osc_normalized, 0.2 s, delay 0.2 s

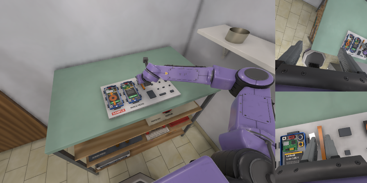R 609 -247 37, 62 0 -78, 1 -100 0, 24. L 506 339 384, 28 -18 -94, 17 -96 23, 94. Base. Head -22 48. Camera 123 -30 529, 62 -25 -74, -37 -93 0

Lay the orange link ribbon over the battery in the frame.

[0.002, -0.001, -0.002, 0.000, 0.000, 0.000, 0.87, 0.000, 0.000, 0.000, 0.000, 0.000, 0.000, -1.00, 0.000, 0.000, 0.000, 0.000, 0.000]
